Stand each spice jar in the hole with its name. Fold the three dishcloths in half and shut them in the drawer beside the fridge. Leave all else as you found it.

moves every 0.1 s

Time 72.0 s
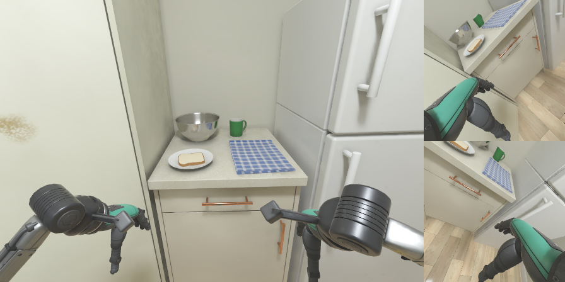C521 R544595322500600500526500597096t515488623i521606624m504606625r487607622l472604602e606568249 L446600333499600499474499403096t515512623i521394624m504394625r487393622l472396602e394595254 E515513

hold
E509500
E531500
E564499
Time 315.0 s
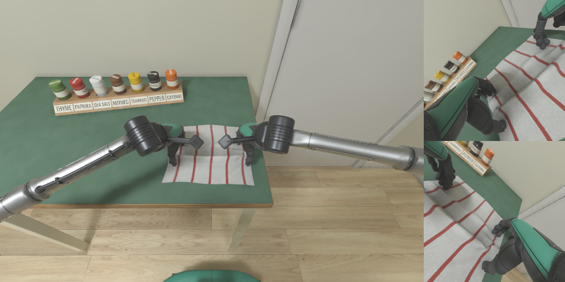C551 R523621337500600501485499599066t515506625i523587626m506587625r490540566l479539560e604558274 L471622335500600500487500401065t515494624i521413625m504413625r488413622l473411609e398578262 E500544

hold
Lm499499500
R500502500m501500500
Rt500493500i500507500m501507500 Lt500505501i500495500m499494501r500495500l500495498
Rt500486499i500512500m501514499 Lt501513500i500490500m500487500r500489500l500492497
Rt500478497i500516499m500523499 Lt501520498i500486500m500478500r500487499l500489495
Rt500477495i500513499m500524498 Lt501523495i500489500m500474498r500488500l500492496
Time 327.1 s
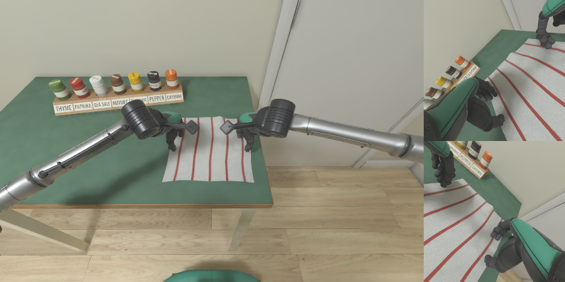C551 R523618344500600500482500598043t515518624i523576625m507576625r490540566l479539560e602557277 L470619343500600501484501401043t515482624i521424625m504424625r488423622l473421609e400577265 E500544

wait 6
R500501500 L500501500
R500502500 L500502500
R500503499 L500503499
R500503499 L500503499
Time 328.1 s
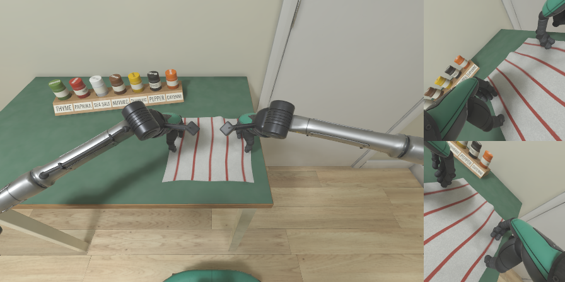C551 R523619344500600500482500598043t515518624i523576625m507576625r490540566l479539560e602557277 L470620343500600501484501401043t515482624i521424625m504424625r488423622l473421609e400577264 E500544

R500503500 L500502500
R500502500 L500502500
R500502500 L500503500
R500503500 L500503500
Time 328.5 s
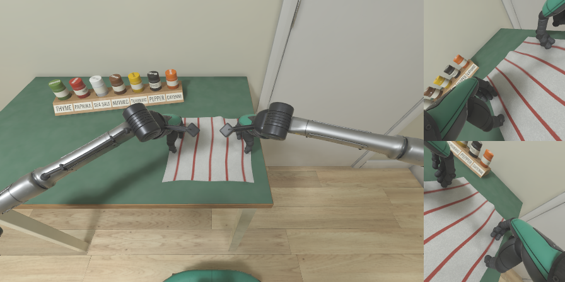C551 R523620344500600500482500598043t515518624i523576625m507576625r490540566l479539560e601557277 L470621343500600501484501401043t515482624i521424625m504424625r488423622l473421609e400578264 E500544

R500503500 L500503500
R500502500 L500503500
R500502500 L500502500
R500503500 L500502500
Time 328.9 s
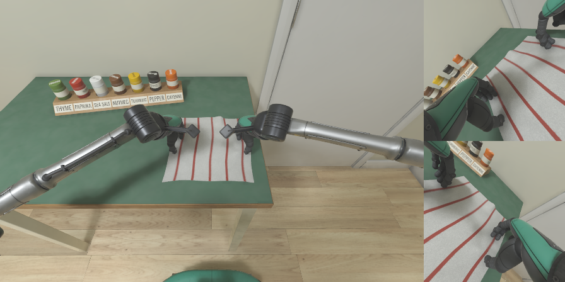C551 R523621344500600500482500598043t515518624i523576625m507576625r490540566l479539560e601558277 L470622343500600501484501401043t515482624i521424625m504424625r488423622l473421609e400578264 E500544

L500503500
hold
Ri501501500
Rm500501500
hold
Rt500505500i500495500m500495500 Lt500495500i500506500m500506500r500506500l500506500
Rt500511500i500489500m500489500 Lt500489500i500511500m500511500r500511500l500511500
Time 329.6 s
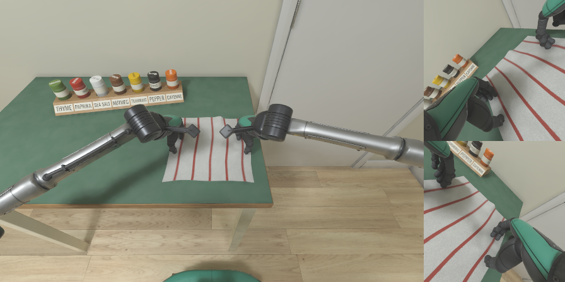C551 R523621345500600500482500598042t515518624i524575625m507574625r490540566l479539560e601558277 L470622343500600501484501401040t515482624i521427625m504427625r488426622l473424609e400578265 E500544

Ri500488500m500489500 Lt500488500i500512500m500512500r500512500l500512500
Rt500499500i500487500m500489500 Lt501498500i500503500m500502500r500506500l500506500
Rt501515497i499493498m499494498r500500499l500500499 Lt502481496i500507498m500503499r500506500l500505500
Rt503531490i498487495m499489495r500500497l500500497 L499503502t504466489i499514495m501507497r500505500l500505500
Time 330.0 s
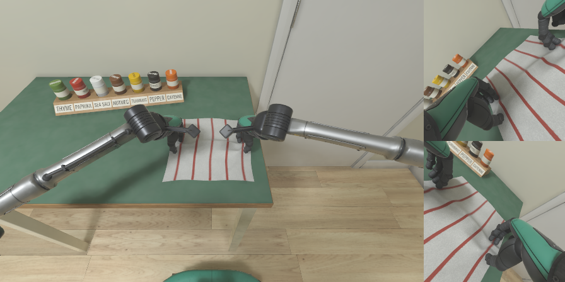C551 R523621345500600501482499598022t515525624i524563625m506561624r490540566l479539559e601558277 L470622343500600500484500401025t515476624i521437624m504434625r488436622l473434609e400578265 E500544

Rt505542483i497482492m499485492 Lt505456483i499520493m501511496l500504500
Rt504533485i498485494r500500497 Lt504470486m501510496r500503500l500503500
R501501500t503522490i498488496m500490496r500500497l501500497 Lt503481491i500514495m500507498r500504500l500503500
Rt503522489i498487496m499489496 L499502500t503487494m500506499r500504500l500504500
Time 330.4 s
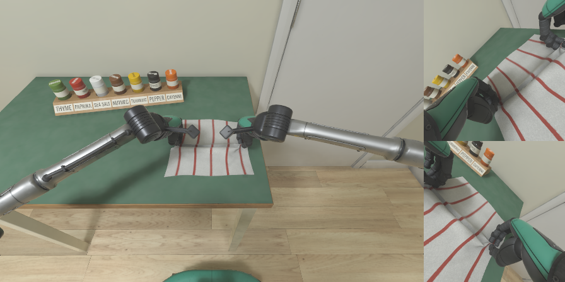C551 R523622344500600501482500598000t516542620i523557623m506556622r490540562l479539556e601558277 L470623343500600501484501401000t516450617i521444623m505445622r488441622l472439609e400578264 E500544

R500502500m499488495r500500497 Lt502489495r500504500l500504500
R500503500t502519491i498487496m499489496r500500497l500500498 L500503500t501493497i499512496m500503500r500504500l500505500
Rt501514495i498490497m501492497l500500498 Lt500499500i499508498m500501501r500504500
Rt501508498i499493499m501495499r500501497l500500498 Lt500504502i499506499m500500501l500503500
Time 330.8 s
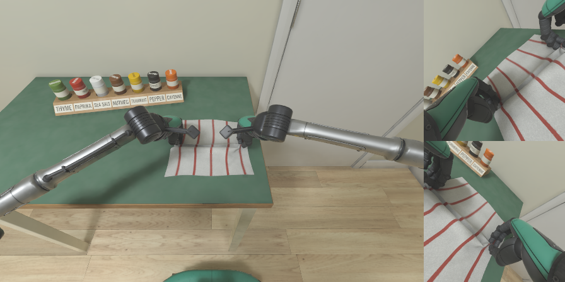C551 R523621345500600501482499598000t516542621i523557624m506555623r490540559l479539553e601558277 L470623343500600501484501401000t516450618i522445624m504447623r488446622l472444609e400578264 E500544

Rt500505499i500495499m500497499l500501498 Lt500506504i499504500m500499502r500503500l500502500
Rt500502500i500496499m500498500 Lt500508505i499503500m500498502l500502500
Rt499500500i500497499r499501499l500501499 Lt500508504i499502500
R500503499t499499501i500498500m500500501r499502500l500501500 Lt500507503m500499501r500502500l500502500
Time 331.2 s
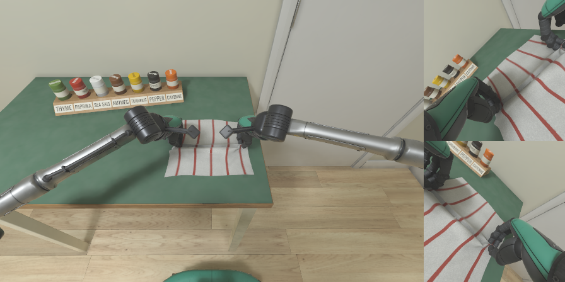C551 R523621345500600501482499598000t516540622i524556624m506555624r490541557l479540551e601558277 L470623343500600501484502401000t515458622i521446625m504446624r488448622l472446609e400578264 E500544

Rt499498501i500499500r500501501l500501501 L499503500499500500500
Rt499497501r500500502l500500502 Lt500504501
Rm500501500r500499503l501499503
Rt499497501i500500501r500499504l501499503 Lt500503501i500500501
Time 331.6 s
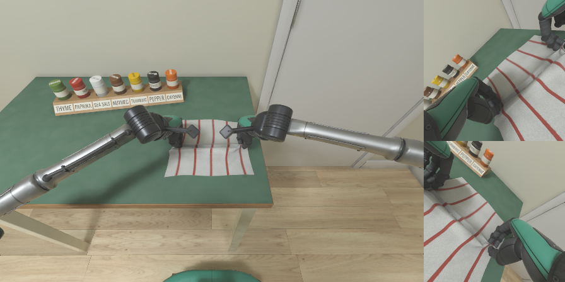C551 R523621345500600501482499598002t516538623i524556625m506555624r490541559l479540554e601558277 L470623343501600501484501401000t515461623i521446625m504446624r488450622l472448609e400578264 E500544

Rl501499503 Lt500503501
Ri500501500r500500503
Ri500501500m500500501l500500502 Lr500501500l500501500
Rr500500502
hold
Rt500498501l500500501
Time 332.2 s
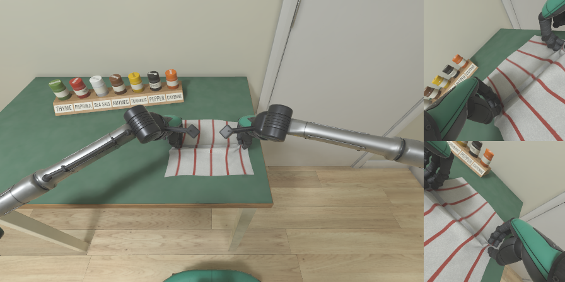C551 R523621345500600501482499598004t515537624i523556625m506555625r490541564l479540558e601558277 L470622343501600501484501401001t515462624i521446626m504446625r488451622l472449609e400578264 E500544

Rr500500501
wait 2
Rt500503499i500498499m500498499
Rt501509497i499495499m500495498r500500498l500500499
R500503500t502516494i498491497m500492496r500500497l501500498
Rt502517494m500492496
Ri498491497r500500497l501501498
R501502499r500500497l500500498
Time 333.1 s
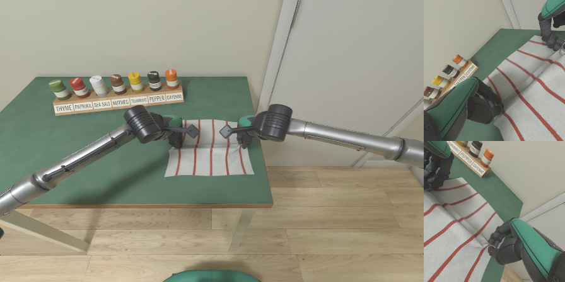C551 R523621345500600501482499598000t515539623i523555625m507554624r490541561l479540556e601558277 L470622343501600501484501401001t515462624i521446626m504446625r488451622l472449609e400578264 E500544

Rt502517493l500500498
Ri499490496m498492496r500501497l500500498
Rl500501498
Rr500501498l500501498
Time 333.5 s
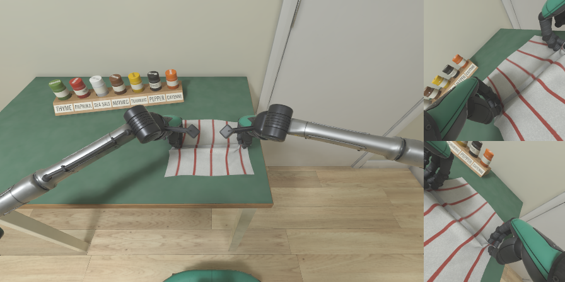C551 R523621345500600501482499598000t515539623i524555625m506554624r490541558l479540553e601558277 L470622343501600501484501401001t515462624i521447625m504446625r488451622l472449609e400578264 E500544

R500503499r499501498l500501498
hold
Rl500501499
R500502499r500501499 L498502499
R500500499 L498500499
R500497499 L499497500
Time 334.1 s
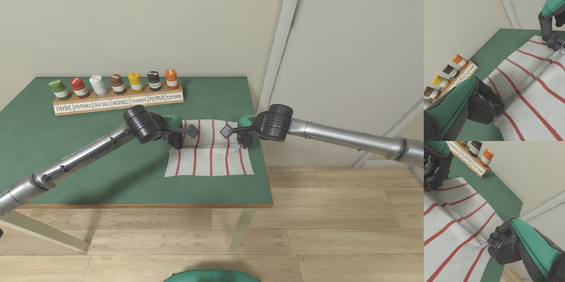C551 R523621344500600501482499598000t515539623i524555625m505553624r490543556l478542551e601558277 L470622343501600501484501401002t515463624i521446626m504446625r488451622l472449609e400578264 E500544

R500493499 L499494500
R500490500 L500490500
R500489500 L500489500t500504501i500494500m500494501r500486501l500489500
R500490500 L500489500l500490500
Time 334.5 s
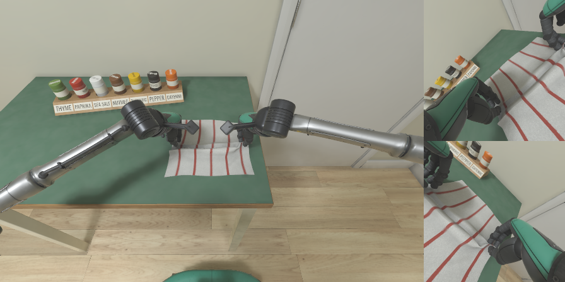C551 R523617344500600500482500598000t515539623i524555625m505553624r490543556l478542551e602556277 L470619343500600501484501401004t515464624i521445626m504444625r488448622l472447609e400577265 E500544

R500493500 L500493499m500495500r500490500
Lt500501500r500498499l501496500
hold
Lr500501499
Lt500505500i500494500m500495500r500495500l500494500
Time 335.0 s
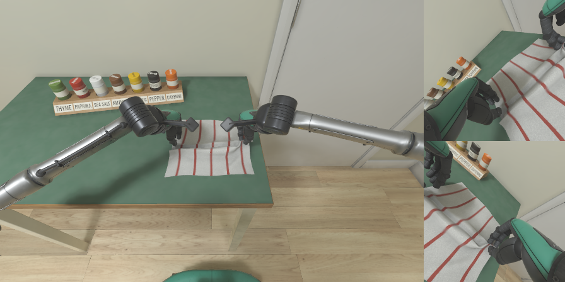C551 R523616344500600500482500598000t515539623i524555625m505553624r490543556l478542551e602556277 L470617343500600501484501401012t515467624i521440626m504440625r488439622l473437609e400577265 E500544

Lt500511500i500489500m500489500r500490500l500491500
Lt500516500i500484500m500485500r500484500l500488500
Lt500515500i500486500m500486500r500486500l500487500
Ll500490500
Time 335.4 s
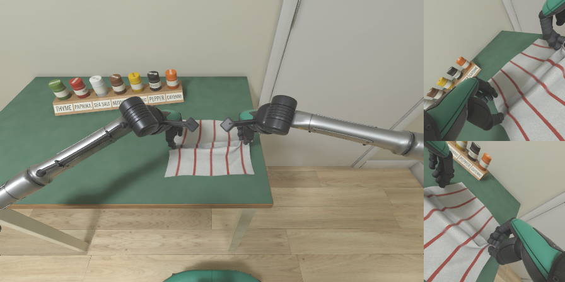C551 R523616344500600500482500598000t515539623i524555625m505553624r490543556l478542551e602556277 L470617343500600501484501401041t515481625i521425626m504425625r488424622l473425610e400577265 E500544

Lr500496500l500493500
hold
hold
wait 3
R500497500 L500498500
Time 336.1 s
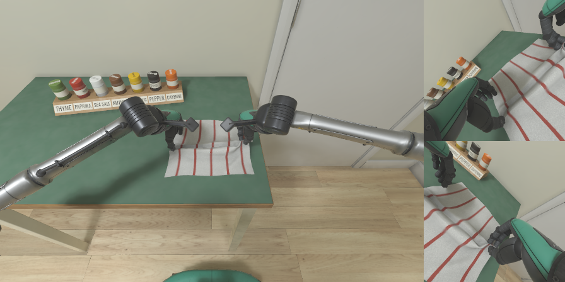C551 R523616344500600500482500598000t515539623i524555625m505553624r490543556l478542551e602556277 L470617343500600501484501401049t515486625i521421626m504421625r488421622l472418610e400577265 E500544

R500495500 L500497500
R500493500 L500496500
R500491499 L500496499
R500490499 L500495499
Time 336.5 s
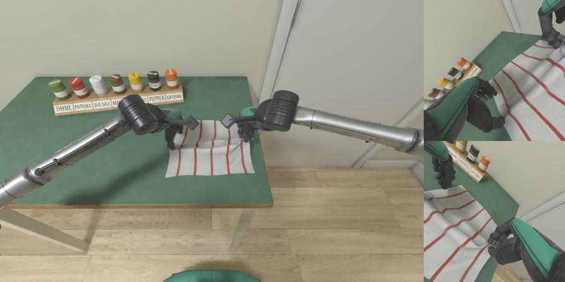C551 R523612344500600500482500598000t515539623i524555625m505553624r490543556l478542551e602555277 L470616343500600501484501401049t515486625i521421626m504421625r488421622l472418610e400576265 E500544

R500489500 L500494500
R500489500 L500494500
R501491500 L500495500
R501493500 L500496500
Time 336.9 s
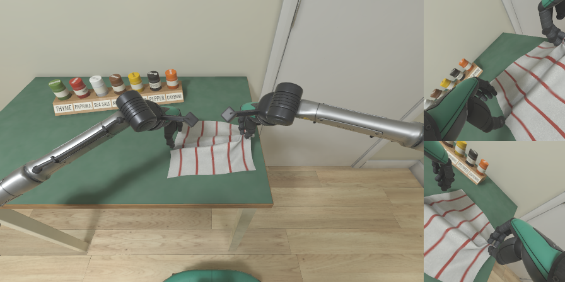C551 R524608344500600500482500598000t515539623i524555625m505553624r490543556l478542551e603553277 L470613343500600501484501401049t515486625i521421626m504421625r488421622l472418610e399576266 E500544

R500495500
R499497500 L500499499
hold
R500499500
hold
L501500500t500502500i500498500m500498500r500498500l500499500
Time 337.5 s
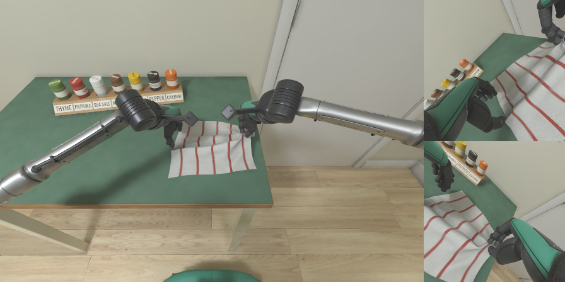C551 R523607344500600500482500598000t515539623i524555625m505553624r490543556l478542551e603553277 L470613343500600501484501401049t515486625i521421626m504421625r488421622l472418610e399576266 E500544

R500503499 L504500498t500507500i500492500m500492500r500492500l500493500
R500506499 L508499497
R500508500 L510500496
R500507500 L509500497501500501500
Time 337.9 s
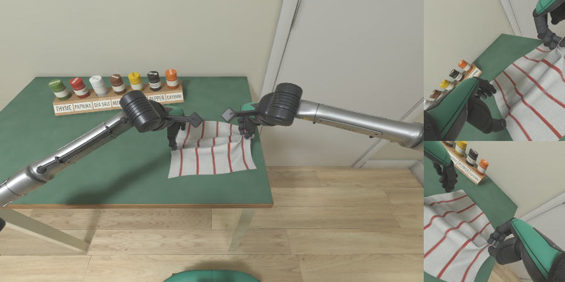C551 R523609344500600500482500598000t515539623i524555625m505553624r490543556l478542551e603553277 L473613342500600501484501401063t515492625i521414626m504414625r488413622l472411609e401577266 E500544

R500504500 L505500498
L502499499
R500500499
hold
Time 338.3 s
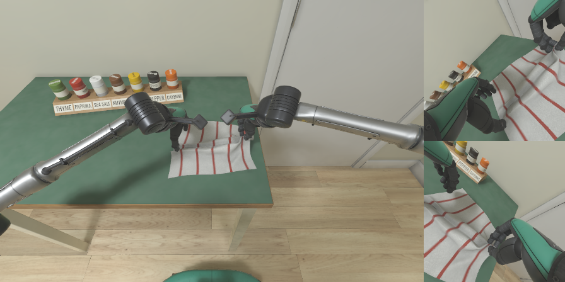C551 R523610344500600500482500598000t515539623i524555625m505553624r490543556l478542551e603554277 L474613341500600501484501401064t515492625i521413626m504413625r488413622l472411609e402577267 E500544

hold
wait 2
L499502500
L500504500
L500507500
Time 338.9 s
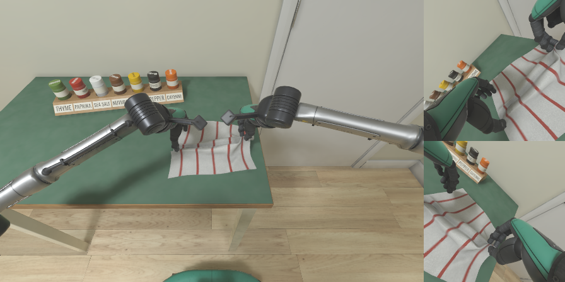C551 R523610344500600500482500598000t515539623i524555625m505553624r490543556l478542551e603554277 L474614341500600501484501401064t515492625i521413626m504413625r488413622l472411609e402577267 E500544

L500508500500501499500
L500509500
L500510500
L500509500
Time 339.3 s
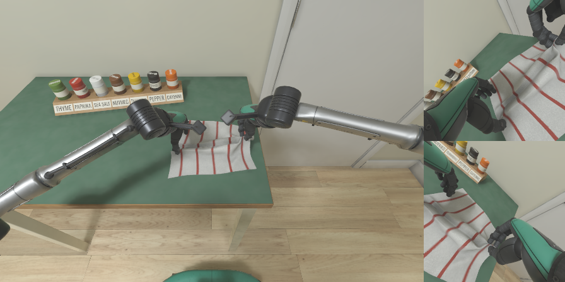C551 R523610344500600500482500598000t515539623i524555625m505553624r490543556l478542551e603554277 L474618341500600501483501401064t515492625i521413626m504413625r488413622l472411609e402578265 E500544

L500508500
L500507500
L500505500
hold
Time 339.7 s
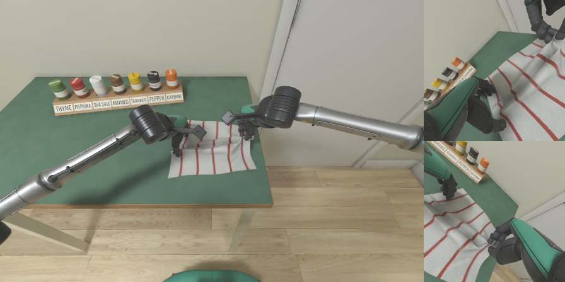C551 R523610344500600500482500598000t515539623i524555625m505553624r490543556l478542551e603554277 L474621341500600501483501401064t515492625i521413626m504413625r488413622l472411609e402579265 E500544

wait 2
L500500500
L500501500
L500502500
L500503500
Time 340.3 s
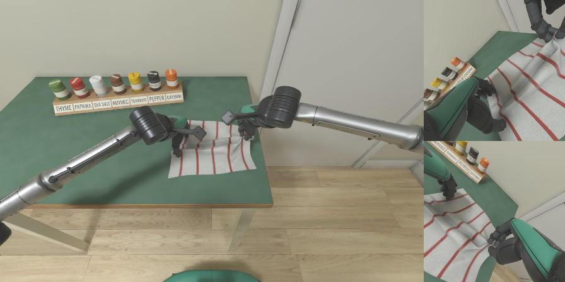C551 R523610344500600500482500598000t515539623i524555625m505553624r490543556l478542551e603554277 L474622342501600501483501401064t515492625i521413626m504413625r488413622l472411609e402579265 E500544

L500503499
L500502499
L500503500
Lt501501500
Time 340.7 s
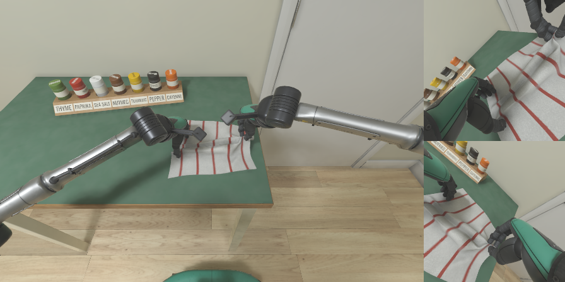C551 R523610344500600500482500598000t515539623i524555625m505553624r490543556l478542551e603554277 L474622342501600501483501401064t514492624i521413626m504413625r488413622l472411609e402580265 E500544

Lt501501500
hold
Lt501501500
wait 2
Lt501494500i500504500m500506500r500505500l500503500
Lt501489500i500509500m500511500r500511500l500509500
Lt501488500i500511500m500512500r500512500l500509500
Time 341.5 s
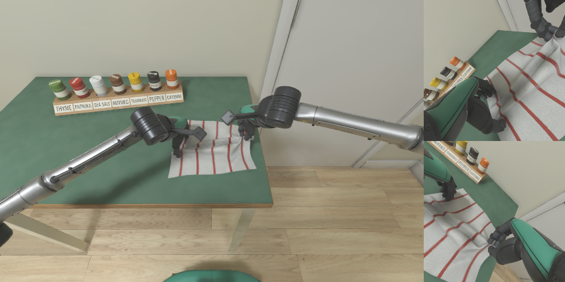C551 R523610344500600500482500598000t515539623i524555625m505553624r490543556l478542551e603554277 L474622342501600501483501401059t514492624i521417626m504418625r488417622l473416611e402580265 E500544

L499502500t501498500i500511499m500512500r500512500
R500500501 Lt501500500i500512500m500512500r500512500l500506499
Lt501493500i500504500m500501500r500505500l500507499
Lt502475497i500510498m500503499r500503500l500508500
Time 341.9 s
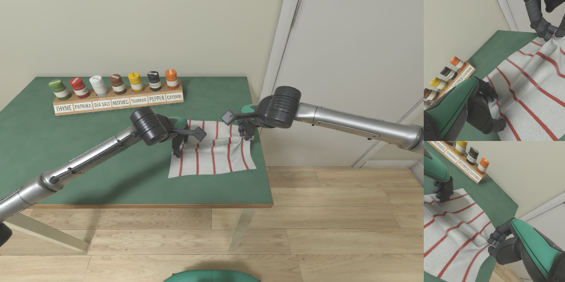C551 R523610344500600500482500598000t515539623i524555625m505553624r490543556l478542551e603554277 L474622342501600501483501401045t515491624i521430626m504432625r488432622l473426609e402580265 E500544

Lt503459490i500516495m500506497r500502500l500506500
Lt504456487i500519494m500510497r500503500l500504500
L500502501t503470488i499516495m500512497r500507500l500507500
L500501500t502485494i499512496m500510498r500508500l500509500
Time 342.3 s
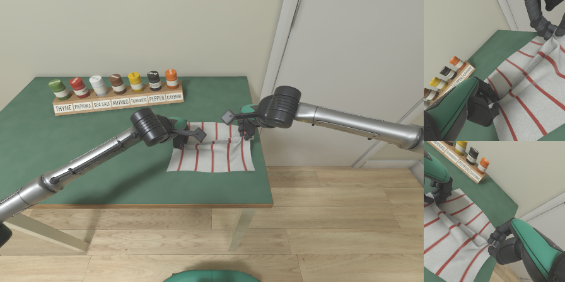C551 R523610344500600500482500598000t515539623i524555625m505553624r490543556l478542551e603554277 L474623342500600501483501401000t517456617i521443622m504439622r488435622l472432609e402580264 E500544

L500501499t501487495i499513496m500508499r500508500l500508500
L499502500t501491497i500512497m500505500r500507500l500507500
Lt500497500i500510498m500502501r500506500l500505500
L500503500t500501501i500507499m500501501r500505500l500505500
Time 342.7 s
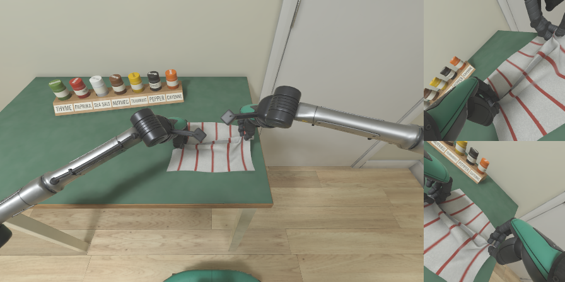C551 R523610344500600500482500598000t515539623i524555625m505553624r490543556l478542551e603554277 L474623342501600502483502401000t517457619i521443624m504445623r487444622l472442609e402580264 E500544

Lt499503502i500506499m500501501r500504499l500504500
Lt499504503i500504500r500503499
Lt499505502i500503500m500500501l500502500
Lt499504502m500500501r500502500l500502500
L500503498i500502500r500503500l500503500
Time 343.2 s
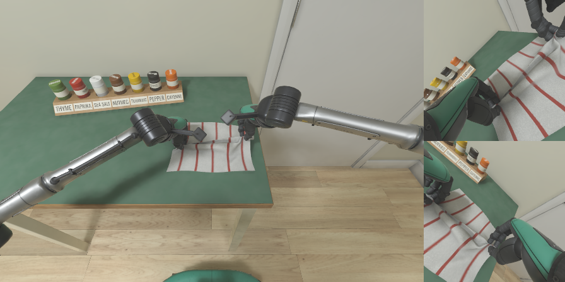C551 R523610344500600500482500598000t515539623i524555625m505553624r490543556l478542551e603554277 L474623342501600502483502401002t516463622i521445625m504446624r487449621l472447609e402580264 E500544

Lt500503501
Lt500503501
hold
Lt500503501
Li500501500
Lt500497499i500504499m500502500
L500503498t501489496i500508497m500504499
